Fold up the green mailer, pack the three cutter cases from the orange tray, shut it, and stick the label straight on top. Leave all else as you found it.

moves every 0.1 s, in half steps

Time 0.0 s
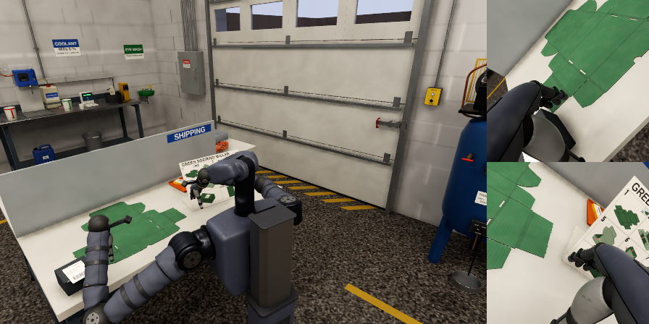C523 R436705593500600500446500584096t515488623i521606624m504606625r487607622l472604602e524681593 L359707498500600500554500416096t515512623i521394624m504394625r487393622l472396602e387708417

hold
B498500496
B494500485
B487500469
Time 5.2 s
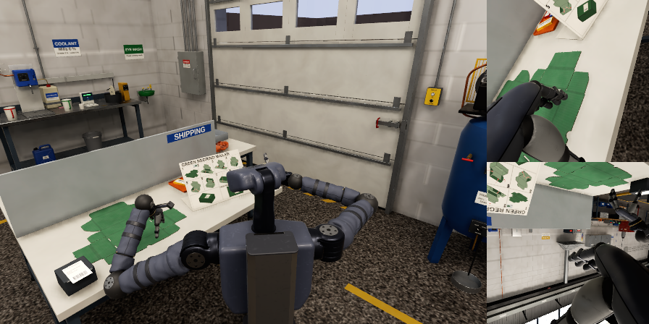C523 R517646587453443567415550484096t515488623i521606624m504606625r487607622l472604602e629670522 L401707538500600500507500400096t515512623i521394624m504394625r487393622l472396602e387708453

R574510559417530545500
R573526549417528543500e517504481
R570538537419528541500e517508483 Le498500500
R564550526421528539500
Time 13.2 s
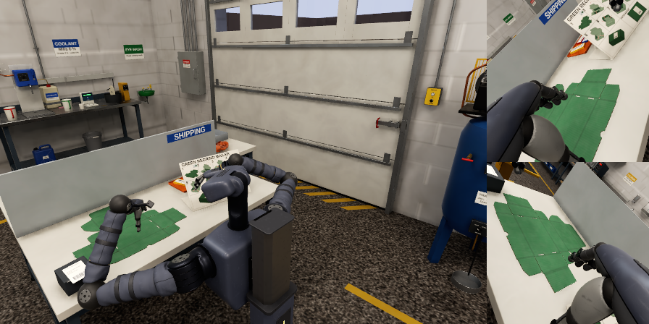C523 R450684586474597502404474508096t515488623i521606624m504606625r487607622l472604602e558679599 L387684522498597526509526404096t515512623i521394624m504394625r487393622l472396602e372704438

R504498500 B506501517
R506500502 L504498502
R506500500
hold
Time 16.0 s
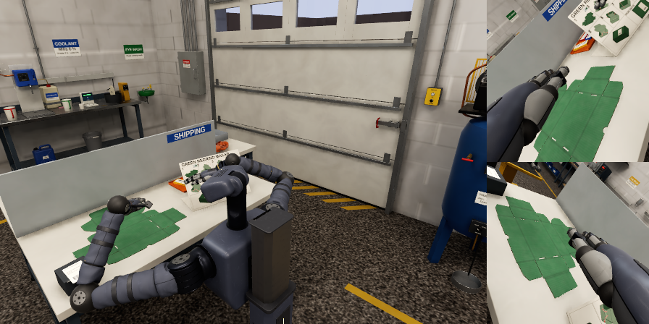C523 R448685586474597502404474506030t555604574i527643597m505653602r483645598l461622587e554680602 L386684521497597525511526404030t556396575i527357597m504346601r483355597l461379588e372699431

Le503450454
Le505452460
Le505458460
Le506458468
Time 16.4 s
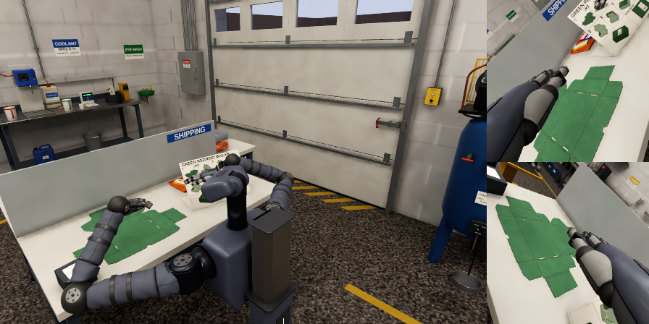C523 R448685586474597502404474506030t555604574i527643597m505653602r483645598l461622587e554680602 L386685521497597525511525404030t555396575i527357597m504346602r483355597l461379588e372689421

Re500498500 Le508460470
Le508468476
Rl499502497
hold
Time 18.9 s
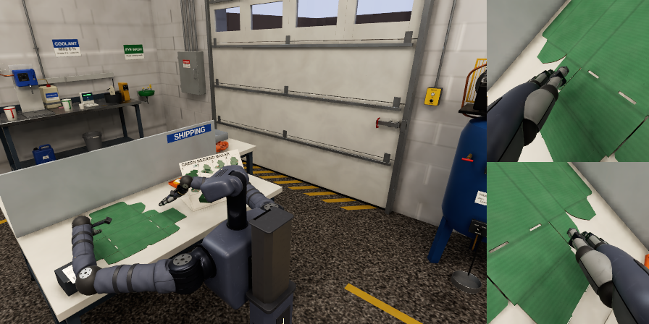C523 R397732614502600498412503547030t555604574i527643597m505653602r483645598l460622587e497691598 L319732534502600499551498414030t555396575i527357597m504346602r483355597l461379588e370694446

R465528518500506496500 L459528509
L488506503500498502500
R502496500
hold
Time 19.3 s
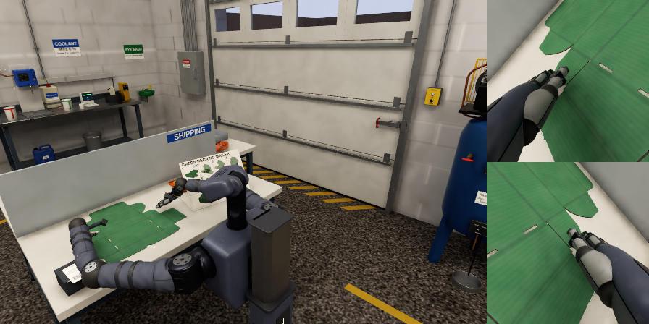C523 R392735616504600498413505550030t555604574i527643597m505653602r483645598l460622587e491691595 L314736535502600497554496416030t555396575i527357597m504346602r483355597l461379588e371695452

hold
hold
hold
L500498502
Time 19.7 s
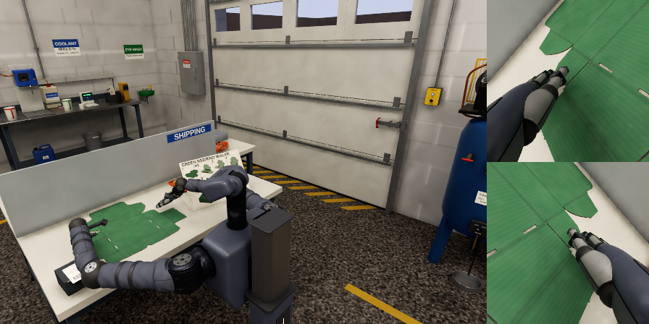C523 R392736616504600498413505550030t555604574i527643597m505653602r483645598l460622587e491691595 L314736535502600497554497416030t555396575i527357597m504346602r483355597l461379588e371695451

hold
hold
hold
hold
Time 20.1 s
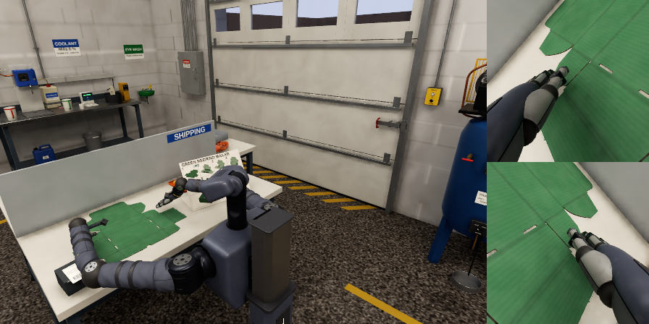C523 R392735616504600498413505550030t555604574i527643597m505653602r483645598l460622586e491691596 L313736536502600497554497416030t555396575i527357597m504346602r483355597l461379588e371695452

R500522496e502506500 L500522498
R502546496e506516500 L500544496
R502550496l500501499e506520500 L502552496
R504540494 L506540496
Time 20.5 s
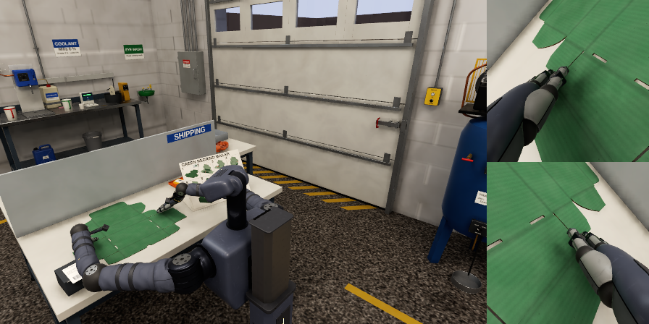C523 R393744615504600498413505550030t555604574i527643597m505654601r483645598l460622586e492694596 L314745535502600497554497416030t555396575i527357597m504346601r483355597l461379588e371698451

R513522487l500501498 L522522497
R523510481m500498502l500502498 L538510496
R528506496 L542506505496500498500m501503504
R533504512m500497504l500501499 L541504513m502504505
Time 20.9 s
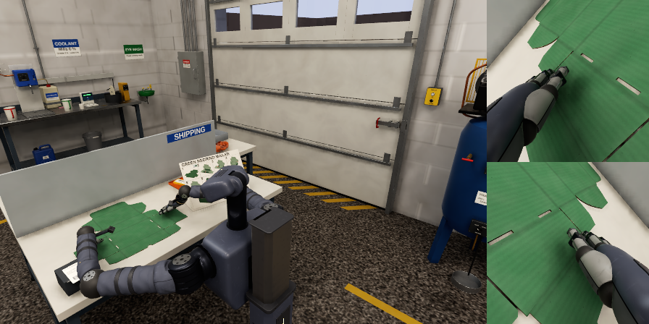C523 R397745614503600499413503550031t555604574i527645596m505656599r483645597l460623585e497696598 L321745535501600498555498416031t555396575i526355595m502344599r483355597l461379588e371700446

R541504523496500496500i500498502l500501498 L545504519494502498500i501502502
R541502525m499497504 L545504519494502496500i501502502m504504505
R527504516i500498502m499495506 L529504512i501502502m504505506
R512506507498500496500m498495506l500501499 L512506505
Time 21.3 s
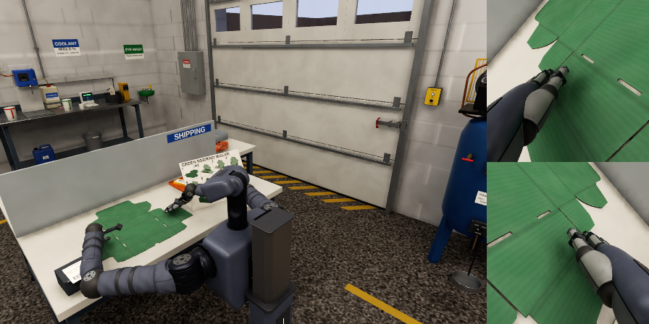C523 R403745617503600498413504549031t555604574i527644596m505656599r483645597l461622587e503696600 L328745538502600497555497416030t555396575i527357596m502345600r483355597l461379587e371700446

Rm498495506l499502498 Lm505505506
Ri500498502m498494507 Li500501502
R506506500l499502498 L506506498494502498500
R523502489497500492500i500498502 L523504485492504495500m505506507e497490490
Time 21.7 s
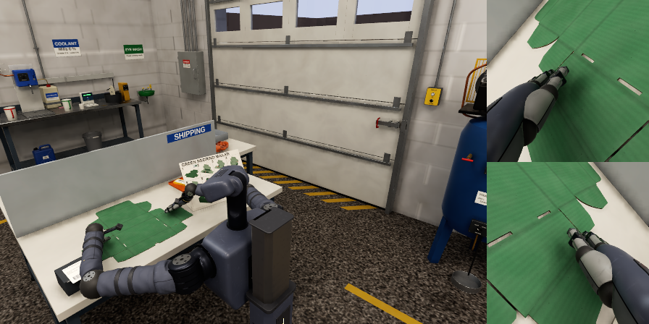C523 R404744617504600498413504549030t555604574i527643597m504655600r483645597l460624584e504696600 L328745538502600497555496416031t555396575i527356596m503344600r483355597l461379587e371700446

R542500475495498490500i499498503m498494507 L542500469488506493500i500502502m505507507
R555498461493496488500l500499501e537488512 L553496453487506491500
R561496452491496485500i500499502 L558496446485506491500m503507507
R563494448491496483500i501499501m501494506 L558498442485504491500i499501500
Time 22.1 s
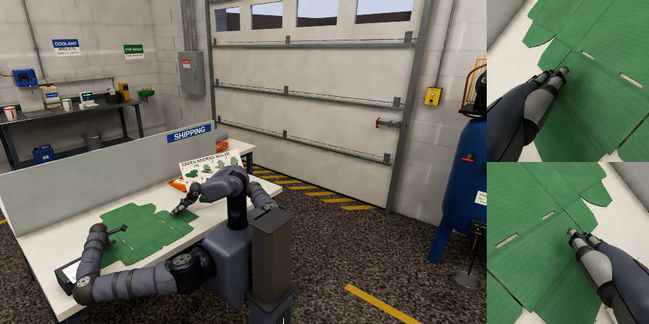C523 R416742608510599495412512546030t555604574i526643598m502655600r483645597l460623585e512694603 L339742528505599490551489415029t555396575i527357598m506346601r483355597l461378587e371698437

R563494448491496483500i501500500 L560498442485504489500i499500500m502506507
R565496452491494483500i501500500m502494507 L562496446485506489500m501507507
R567496460491494485500m502493508 L563496454485506491500l499498497
R570496472491496485500i501500500m503492508 L564498466485506491500i500500499m501508508
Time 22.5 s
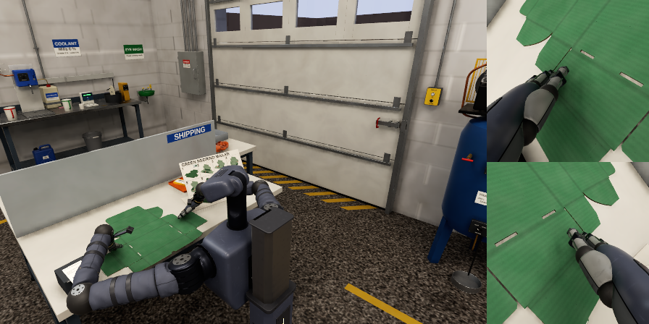C523 R430740599518598491412520543030t555604574i527643598m503655601r483645597l460623585e521693605 L352740517509598483548480415029t555396575i527357598m505346600r483355597l460378587e372696427

R571498485493496486500i500500499m503493507e548484505 L566500478487504491500i500499499m501508508
R570500496493496488500m502492508e550486503 L567500492487504491500e498490506
R570500504495498488500i500501499 L568500502486504493500m502508509
R569500510495498488500 L568502506488504493500m503508509
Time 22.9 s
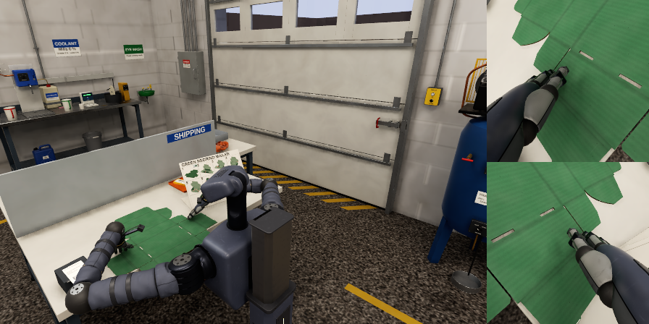C523 R443739598523597490412525541030t555604574i527643597m507654601r483645597l460623585e533690605 L364738516511597478547475415030t555396575i527356597m503346601r483355597l460379587e372694426

R567500512495498488500m498492508 L566504508489504491500m504509509
R563502510495498490500 L562504506489504491500
R558502508495498490500m497492509 L556504506488504493500m505509510
R550502507495500490500m497492509 L548506505488504493500m505509510
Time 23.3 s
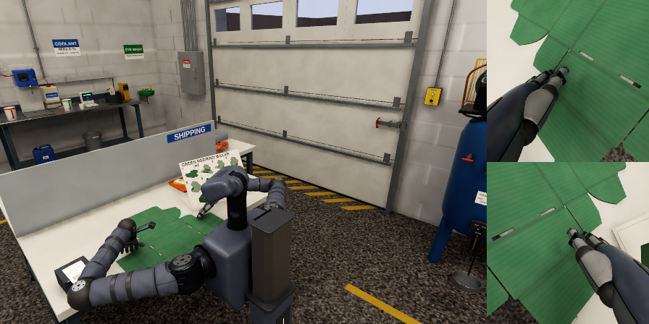C523 R456737600527596489412529538030t555604574i527644597m506653602r483645597l460623585e544690604 L377737517513596475545471415030t555396575i527356597m503346601r483355597l460379587e371695430

R538504506495500490500m497492509 L538506502
R522506505m497492508 L524508500490504493500
Lm505509510
R506508502m497492508
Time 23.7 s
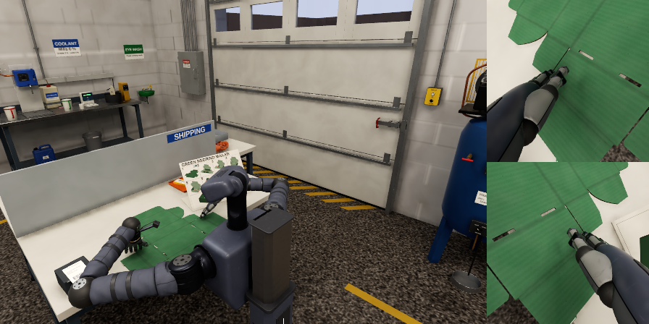C523 R460737601529595488413531537030t555604574i527644597m505653602r483645597l460623585e548689604 L382737518514595473544470416030t555396575i527356597m503346601r483355597l460379587e371695432

Rm497492508 Lm506509509
R504502500 L502504500
R498480498498500498500 L490474501494506496500
R491460489500498502500 L474448502498510496500m505509508
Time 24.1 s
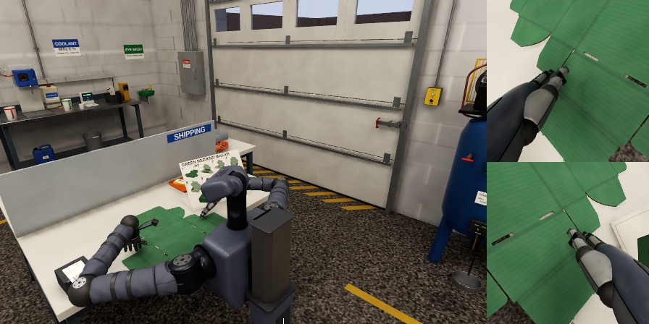C523 R460734600528595488412531537027t555604574i527644597m502647608r483645597l460623585e548689604 L380733518514595472542469415026t555396575i527356597m508353609r483355597l460379587e371694432

R482474465501492512500m500499501 L454460503506520498500m499500500
R478506438504486524500m501506494 L442492502512530501500m496494494
R475524428506482528500m502507493 L434510504516534501500m496493493
R472528430504482528500e514512497 L431512508518532501500m498495495
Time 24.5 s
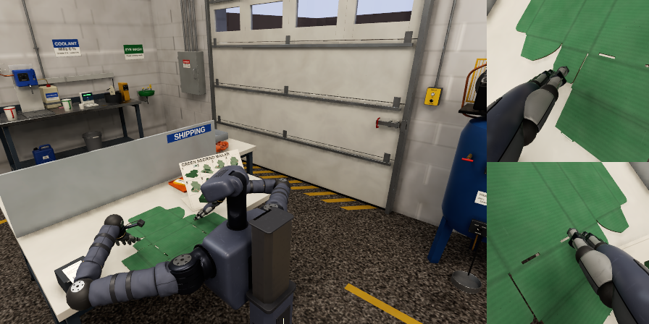C523 R455735587512599494405514527029t555604574i527644597m504652603r483645597l460623585e550690603 L367731519509597479522478405029t555396575i527356597m505348604r483355597l460379587e371694429

R470528432504482530500 L433512512518532501500e503506490
R468528432506484530500 L433512514518534501500
R466528430506484530500 L431512516518534501500
R464530430504482530500 L431514520518534501500
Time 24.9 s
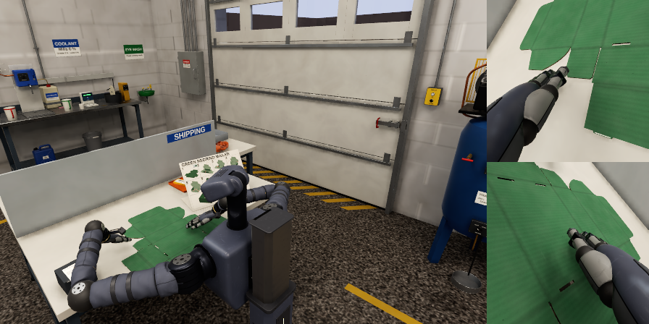C523 R446741572490599498402490515030t555604574i527644597m504653602r483645597l460623585e550695603 L352734523505599491497491400030t555396575i527356597m505347602r483355597l460379587e371696429

R462528431504482530500 L430514522518534503500
R460528433506482530500 L430512524518534503500
R458526433506482530500 L430512526518532503500
R460528439504484528500 L434514528516532503500
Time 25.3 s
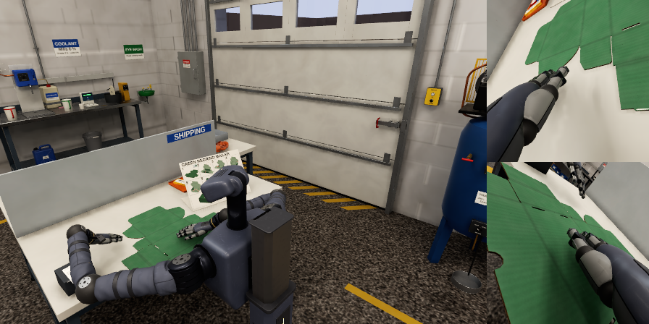C523 R438747559471596499404471502030t555604574i527644597m504653602r483645597l460623585e544706602 L338736528503600502476503403030t555396575i527356597m505347602r483355597l460379587e371699440

R474534462503490518500 L458520525510530503500
R491540487501496508500 L485524521504526500500
R498534500505500508500 L497522516500520500500
R498524504511500513500 L499514512500512502500
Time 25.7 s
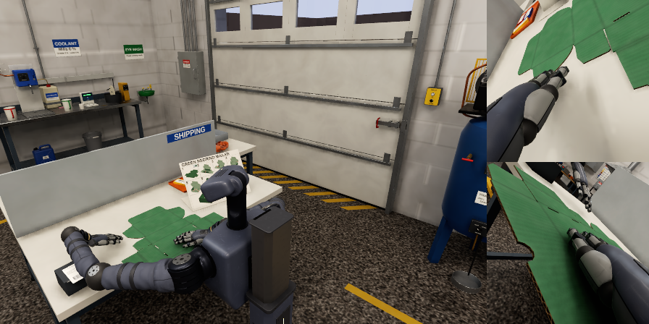C523 R434754555460591501409460496030t555604574i527644597m504653602r483645597l460623585e543715599 L333741534504600506456507411030t555396575i527356597m505347602r483355597l460379587e372700454

R496514504515500515500 L501510508500508502500
R496510506517500517500 L502506506500506500500
R494508506517500517500t499500500 L502506506502504500500
R494508508517500517500 L502506506502504500500
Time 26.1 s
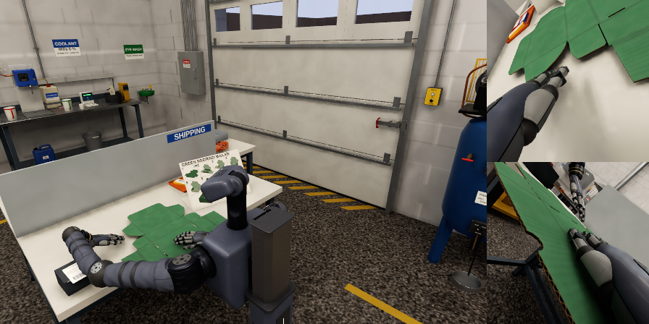C523 R432756556448585512414449491029t554604574i527644597m504653602r483645597l460623585e546721596 L333743535504600507452508413030t555396575i527356597m505347602r483355597l460379587e373700458

R494508508519500519500 L502506504500504500500
R494508508519500519500t501500501e513528481 L502504506500504500500
R491506509519500517500t503499501e509526483 L502504506500504500500
R491506509517502517500t500500501e509526481 L505506510502504498500
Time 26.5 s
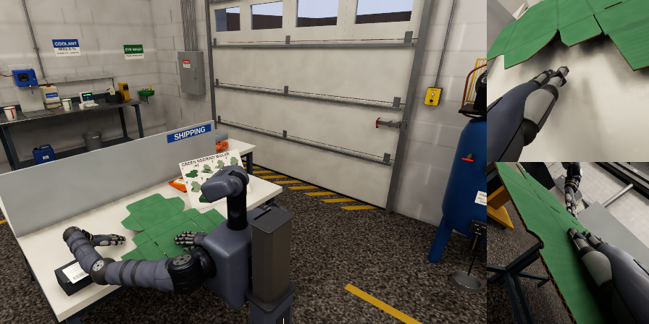C523 R430757558438576521421440484029t555604574i527644597m504653602r483645597l460623585e549727592 L333743536504600507450508414030t555396575i527356597m505347602r483355597l460379587e373700461

R494504508511502513500t501499500e507520484 L526512534506510494500
L550520557510514493500
L562524570515514491500
R500502502502500500500t500500501 L564522572517510489500
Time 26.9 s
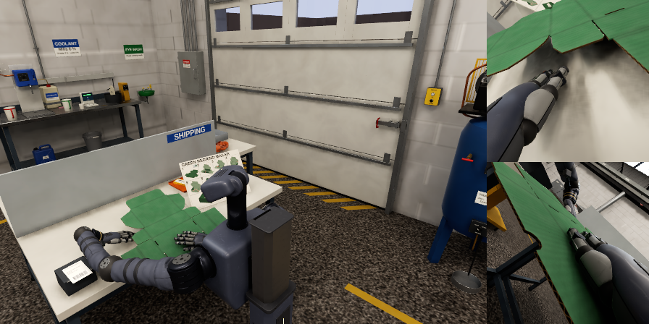C523 R429757559434571525425437481030t555604574i527644597m504653602r483645597l460623585e550730590 L345748549511598516442519421030t555396575i527356597m505347602r483355597l460379587e376704468

Rt503499501 L562520572519506487500
Rt501500501 L562518570519504485500e520522533
L562518568521502483500
Rt502499501 L556516562521500483500
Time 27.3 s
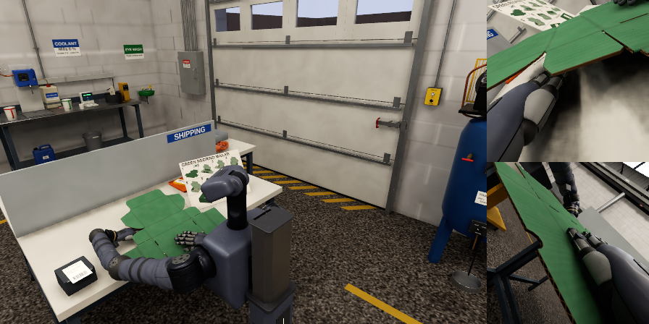C523 R429757559434571526425437481030t556604574i527644597m504653602r483645597l460623585e550730590 L357751563522594528443535426030t555396575i527356597m505347602r483355597l460379587e381709475

L536510536515500491500
hold
hold
Rt500500501
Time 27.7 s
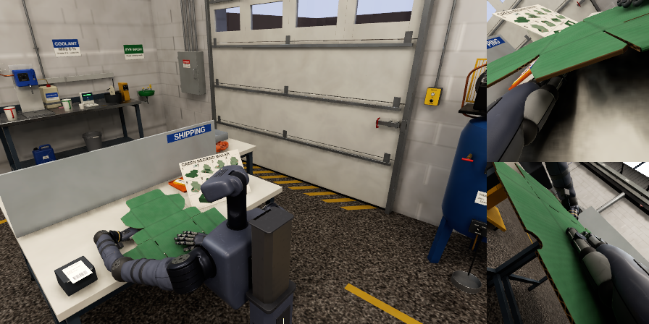C523 R429757559434571526425437481030t557603574i527644597m504653602r483645597l460623585e550730590 L362752568525591533445542428030t555396575i527356597m505347602r483355597l460379587e383712477

Rt499500501
Rt501499501
R498498494496508498500t501499501
R499494482488520495500
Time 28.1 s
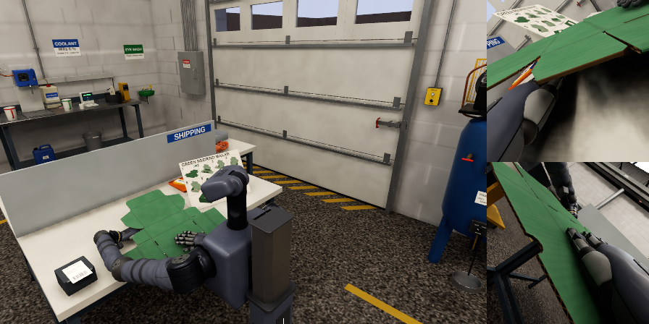C523 R429756558436572526424437486030t557603574i527644597m504653602r483645597l460623585e550730589 L362752568525591533445542428030t555396575i527356597m505347602r483355597l460379587e382712477

R498492474482528493500
R498490470481530491500t500500501
R498486470481530489500t498501500
R496484472481530491500t498501499
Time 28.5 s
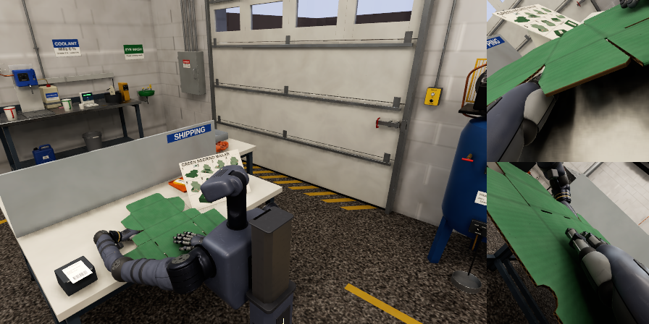C523 R429754552448580528419443513030t556603575i527644597m504653602r483645597l460623585e541739585 L362752568525591533445542428030t555396575i527356597m505347602r483355597l460379587e382712477

R494486474481528491500t500500499e436538472 L500498500500500498500
R493492478481524489500t501500499
R497500484483516485500t500501500 L500498500502500498500
R501514490483508481500 L500496498
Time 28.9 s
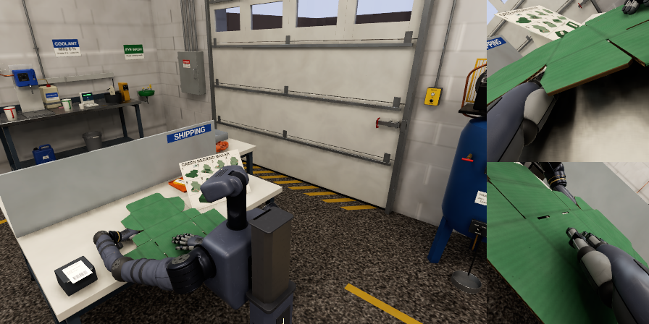C523 R429754547460589523418454533031t557604574i527644597m504655601r483645597l460623585e528746579 L362752568526590534445543428030t555396575i527356597m505347602r483355597l460379587e383712477

R504520494481502481500 L500494496504502498500
R504526498481500479500t499500500i499500500 L500492496
R502528500483500479500i500499501 L505484492500506500500
Rt497501500m500496506 L513464485494512504500
